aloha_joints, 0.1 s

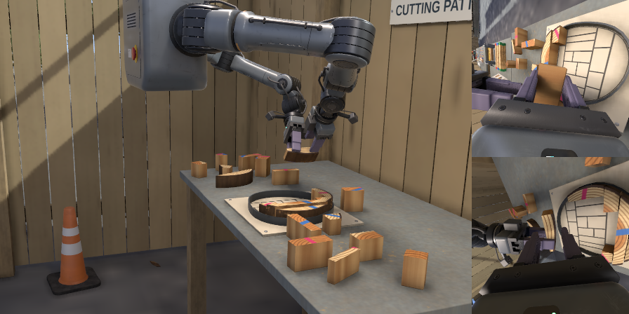R joints 85 47 -106 112 -33 4 -21, 459 -50 229, 10 66 -74, -9 -74 -67, 43. L joints 75 33 -100 91 -46 29 137, 426 9 183, -33 -68 -65, 10 67 -74, 48. Torso joints 568. Base. Camera -337 -1415 520, 36 91 -21, 93 -36 1
[1.314, 0.580, -1.739, 1.584, -0.801, 0.514, 2.388, 0.51, 1.488, 0.819, -1.853, 1.951, -0.577, 0.068, -0.373, 0.46, 0.568, 0.000, 0.000, 0.000]

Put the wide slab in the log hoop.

[1.314, 0.581, -1.739, 1.584, -0.801, 0.514, 2.388, 0.43, 1.482, 0.812, -1.853, 1.946, -0.574, 0.064, -0.374, 0.46, 0.568, 0.000, 0.000, 0.000]
